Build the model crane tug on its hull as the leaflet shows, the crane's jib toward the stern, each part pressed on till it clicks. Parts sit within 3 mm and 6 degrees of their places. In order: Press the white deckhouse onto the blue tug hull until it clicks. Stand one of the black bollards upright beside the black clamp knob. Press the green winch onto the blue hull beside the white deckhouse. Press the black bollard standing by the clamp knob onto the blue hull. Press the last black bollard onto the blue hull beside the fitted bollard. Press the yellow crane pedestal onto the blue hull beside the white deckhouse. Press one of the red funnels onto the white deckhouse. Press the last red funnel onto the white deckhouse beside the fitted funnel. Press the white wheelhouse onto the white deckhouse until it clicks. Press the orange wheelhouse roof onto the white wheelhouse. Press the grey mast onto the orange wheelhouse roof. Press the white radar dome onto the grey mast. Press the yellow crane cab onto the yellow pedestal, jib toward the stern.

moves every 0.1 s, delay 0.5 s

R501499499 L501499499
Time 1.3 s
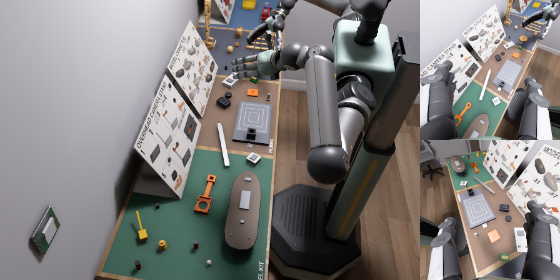C546 R561731624455555430414495551126t500425645i523574647m500574647r477574647e666712670 L539684513467565569593511535126t500576645i523426647m500426647r477426647e574675398

hold
R501499499501499501500
R500499499501499502500
R499499498501498503500
R499500497502497504500e496502501
R499500496503496505500
R498499496504496506500e495503501
R497499495504495507500e494504501
R496499495505494508500e493504501
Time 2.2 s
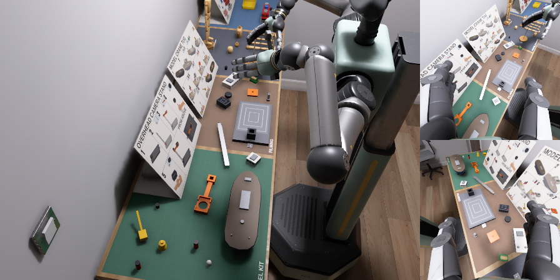C546 R561731624455555430413492549126t500425645i523574647m500574647r477574647e666712670 L539684513467565569593511535126t500576645i523426647m500426647r477426647e573675398

R496499494506493509500e493503501
R495499493506492510500e493504501
R495499492507491511500e492504501
R494498492508491512500e491505501
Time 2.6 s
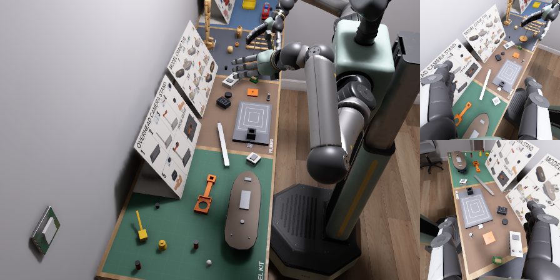C546 R559731622455555429411482543126t500425645i523574647m500574647r477574647e664714670 L539684513467565569593511535126t500576645i523426647m500426647r477426647e573675398

R494498491508490513500e490505501
R493498490508489514500e489504502
R493497490509488515500e489503502
R493497489510488516500e487503502
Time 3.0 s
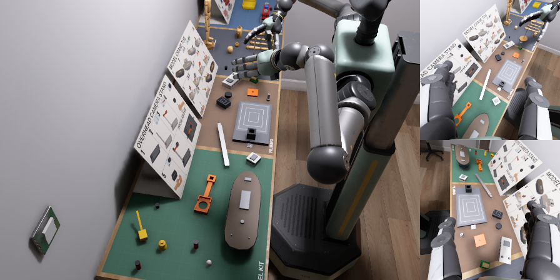C546 R557731620455554429411465529126t500425645i523574647m500574647r477574647e660715670 L539684513467565569593511535126t500576645i523426647m500426647r477426647e574675398

R492497488511487517500e487504501
R492497487512486518500e484502502
R492496487512486518500e484502502
R492496486513485519500e483501502
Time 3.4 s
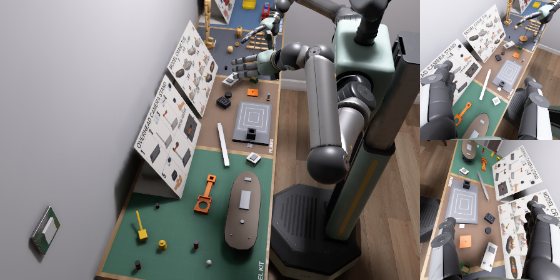C546 R554730616456554428417445509126t500425645i523574647m500574647r477574647e656717671 L539684513467565569593511535126t500576645i523426647m500426647r477426647e573675398

R491495486514484520500e482500502
R491495486514484520500e482499502
R491495485514483521500e482498502
R492494485515483521500e482497502
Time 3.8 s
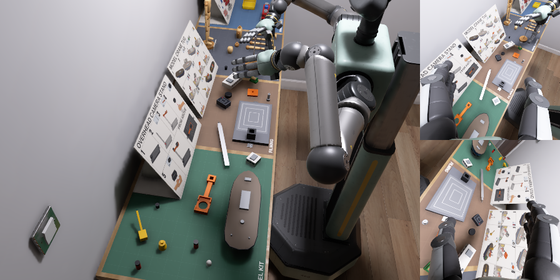C546 R550729610456554428436425483126t500425645i523574647m500574647r477574647e650718672 L539684512467565569593511535126t500576645i523426647m500426647r477426647e573675398

R492494485516482522500
R493494485517481522500
R493494486517481522500e481491502
R493494486518480523500e482490502
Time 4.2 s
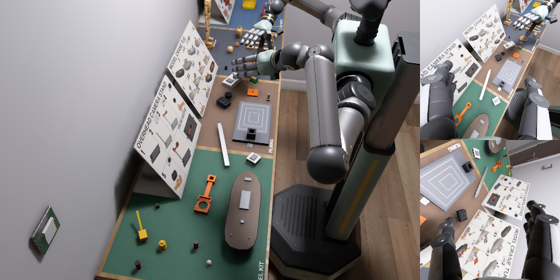C546 R545728604458556429469417454126t500425645i523574647m500574647r477574647e642718672 L539684512467565569593511535126t500576645i523426647m500426647r477426647e573675398

R493494487518480523500e481490501
R494494488518480522500e481489501
R494494489519480522500e482486501
R494495490520480522500e483485501
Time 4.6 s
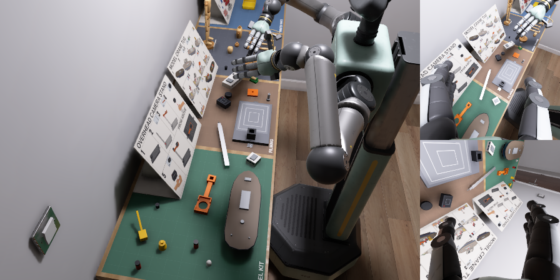C546 R542726598459559431512428431126t500425645i523574647m500574647r477574647e633715673 L539684512467565569593511535126t500576645i523426647m500426647r477426647e573675398

R495495491520480522500e485483501
R495494492521479521500e483484500
R495494494522479521500e485481500
R495495495521479520500e488480500
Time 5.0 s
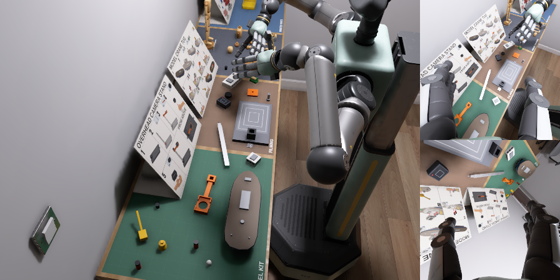C546 R538723593458563435555460426126t500425645i523574647m500574647r477574647e626710674 L539684512467565569593511535126t500576645i523426647m500426647r477426647e574675398

R496495497521480519500e490479500
R496494499522480519500e489480499
R496494501523480518500e490478499
R496495502523480517500e492478499
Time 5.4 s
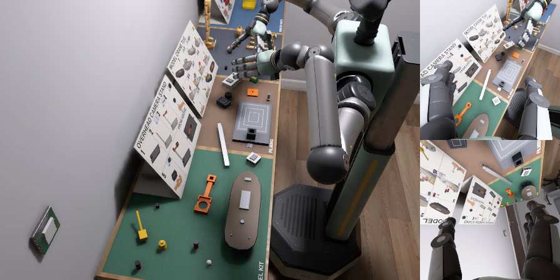C546 R536722589456569442582504443126t500425645i523574647m500574647r477574647e619702674 L539684512467565569593511535126t500576645i523426647m500426647r477426647e574675398

R496495504522481516500e495480498
R496494505522481515500e497478499
R497494506522482514500e498477498
R497493508522483513500e498478497
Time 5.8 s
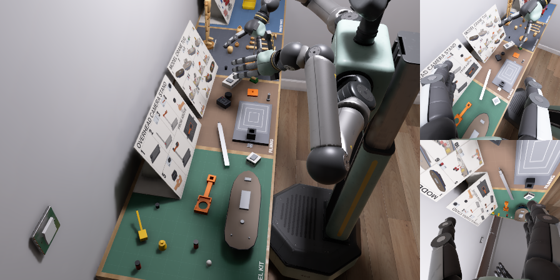C546 R533720589453573451588543479126t500425645i523574647m500574647r477574647e615693673 L539684512467565569593511535126t500576645i523426647m500426647r477426647e574674398

R497493509522484512500e499479497
R497493510522484511500e501480498
R498492512522485511500e502481497
R498492512521486509500e503481498
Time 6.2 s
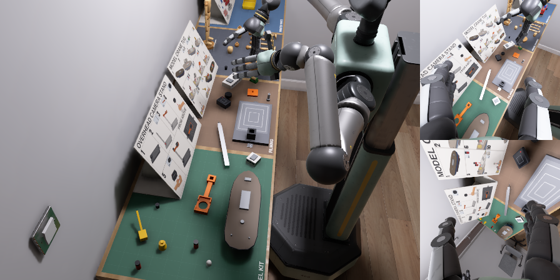C546 R531718592448576462576562521126t500425645i523574647m500574647r477574647e614683673 L539684512467565569593511535126t500576645i523426647m500426647r477426647e574674398

R499492512520487508500e504481497 L502500500
R499492513519488507500e505483497
R499492513518488507500e505485496
R499492513518489506500e506484497
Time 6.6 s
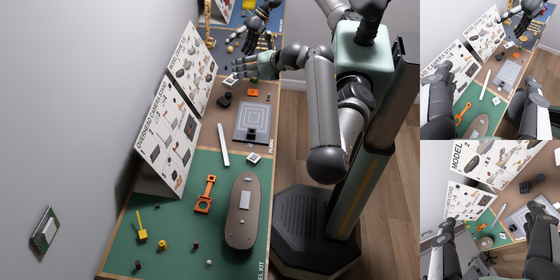C546 R529715597442577474555561558126t500425645i523574647m500574647r477574647e614674672 L539684512467565569593511535126t500576645i523426647m500426647r477426647e574675398

R500492513517490505500e505486497
R500492512516491505500e505488497
R500492511514492504500e505489497
R501493511513493503500e505490497
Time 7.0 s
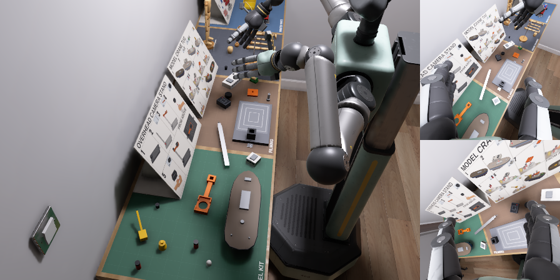C546 R527712602437576484535545582126t500425645i523574647m500574647r477574647e617667671 L539684512467565569593511535126t500576645i523426647m500426647r477426647e574675398

R501493511513494503500e505490497
R501493509511495503500e505491497
R501494508509495502500e505493498
R502495507508496501500e503494498
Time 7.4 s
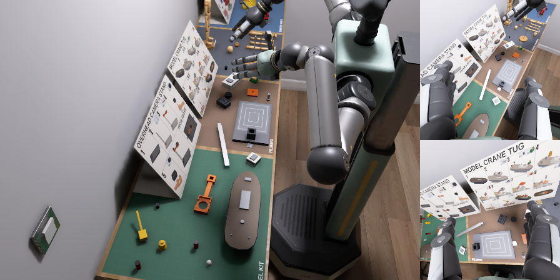C546 R527708608433574493519526595126t500425645i523574647m500574647r477574647e620661670 L539684512467565569593511535126t500576645i523426647m500426647r477426647e574675398

R502495507507497501500e502495498
R501496505506497501500e502496499
R501497504505498501500e502496499
R502498503503499501500
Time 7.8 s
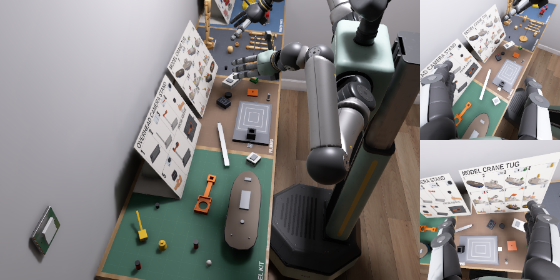C546 R526706612431572500510510599126t500425645i523574647m500574647r477574647e623658669 L539684512467565569593511535126t500576645i523426647m500426647r477426647e574675398

hold
R501499500
R501499500
hold
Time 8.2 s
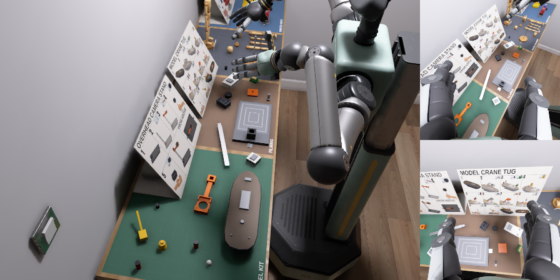C546 R527704615430571503506501600126t500425645i523574647m500574647r477574647e624656668 L539684512467565569593511535126t500576645i523426647m500426647r477426647e574675398

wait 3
R502499500
hold
R502499499
hold
hold
R501499500 B500501500
B498507501
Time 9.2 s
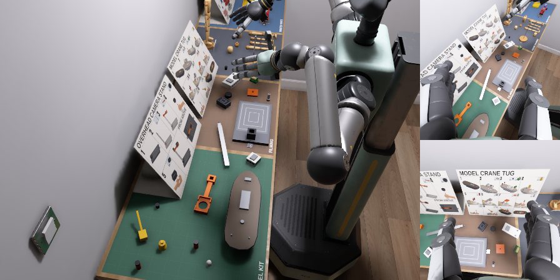C546 R527704615429571504505500600126t500425645i523574647m500574647r477574647e625656669 L539684512467565569593511535126t500576645i523426647m500426647r477426647e574675398

B496520504
R502498497501500500500 B493534507
B490546509
B487554510
B487557510
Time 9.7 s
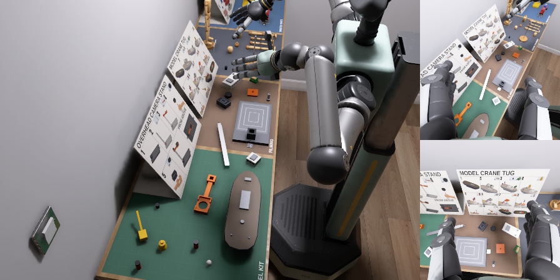C546 R527704615429571503505500600126t500425645i523574647m500574647r477574647e624656667 L539684512467565568593511535126t500576645i523426647m500426647r477426647e574675397

B487558511
B487556510
B489548509
B492537507
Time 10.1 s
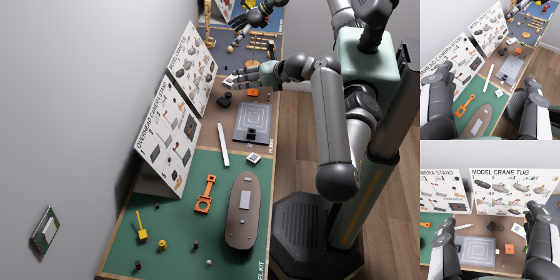C546 R525704592429571502503499600126t500425645i523574647m500574647r477574647e620655648 L539684489465565568592511537126t500576645i523426647m500426647r477426647e578675376

B495524505
B497511502
hold
hold
